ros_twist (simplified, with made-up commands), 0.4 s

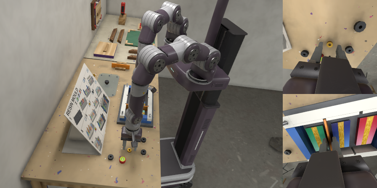R 313 37 64, -1 0 -100, -25 -97 0, 18. L 402 317 33, 0 0 -100, -97 26 0, 44. Base. Camera 582 977 922, -23 -75 -62, -97 21 11

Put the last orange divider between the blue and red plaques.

right_twist: {linear: {x: 0.008, y: -0.142, z: 0.078}, angular: {x: 0.00, y: 0.00, z: -0.02}}
right_gripper: {position: 0.018}
left_twist: {linear: {x: 0.000, y: 0.000, z: -0.001}, angular: {x: 0.00, y: 0.01, z: 0.02}}
left_gripper: {position: 0.044}
cmd_vel: {linear: {x: 0.000, y: 0.000}, angular: {z: 0.000}}
